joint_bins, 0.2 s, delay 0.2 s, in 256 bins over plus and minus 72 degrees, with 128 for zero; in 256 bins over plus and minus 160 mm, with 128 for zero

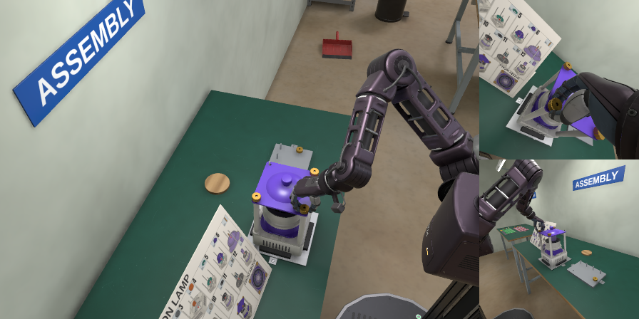R joints 133 19 -119 126 80 -67 112, 432 -9 253, -1 1 -100, 99 -10 -1, 17, tips 11 23 104, 20 53 105, 6 52 105, -8 34 48, -18 34 43. Torso joints 647. Base. Camera 370 609 1124, 24 -62 -74, -95 -32 -3

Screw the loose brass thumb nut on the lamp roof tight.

128 131 128 130 125 131 123 61 126 119 130 129 132 129 128 132 129 128 127 129 128 128 128 128 128 128 128
